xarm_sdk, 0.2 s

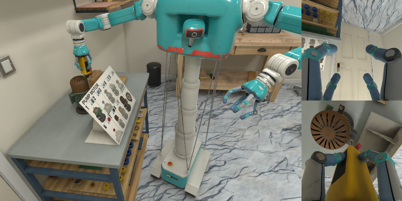R 415 -504 1130, 2 0 -100, 5 100 0, 35, tips 0 -24 121, 23 0 121, 0 24 121, -25 0 122. L 433 301 1118, 50 -50 -71, 15 86 -49, 70, tips 0 42 123, 42 0 123, 0 -41 123, -42 0 123. Base. Camera 1047 297 1528, -71 -42 -56, -49 87 -3
right.set_servo_cartesian([415.4, -503.9, 1130.4, -180.0, 1.0, 177.3])
right.set_gripper_position(238)
right.move_thumb(0.0, -24.4, 121.3)
right.move_index(23.4, 0.0, 120.9)
right.move_middle(0.0, 24.3, 121.3)
right.move_ring(-25.2, 0.0, 121.6)
left.set_servo_cartesian([432.7, 301.3, 1117.5, -145.3, 29.9, -170.6])
left.set_gripper_position(469)
left.move_thumb(0.0, 41.5, 123.4)
left.move_index(42.2, 0.0, 122.9)
left.move_middle(0.0, -41.4, 123.1)
left.move_ring(-41.8, 0.0, 123.1)
base.move(0.0, 0.0, 0.0)

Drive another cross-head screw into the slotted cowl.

right.set_servo_cartesian([413.7, -505.2, 1127.7, -180.2, 0.4, 178.1])
right.set_gripper_position(140)
right.move_thumb(0.0, -1.8, 109.4)
right.move_index(-9.4, 4.0, 101.0)
right.move_middle(-1.0, -10.7, 99.3)
right.move_ring(11.0, 3.0, 97.5)
left.set_servo_cartesian([433.4, 300.2, 1117.6, -145.3, 29.8, -170.7])
left.set_gripper_position(471)
left.move_thumb(0.0, 41.7, 123.5)
left.move_index(41.9, 0.0, 122.9)
left.move_middle(0.0, -41.5, 123.1)
left.move_ring(-41.6, 0.0, 123.3)
base.move(0.2, 0.0, 0.0)
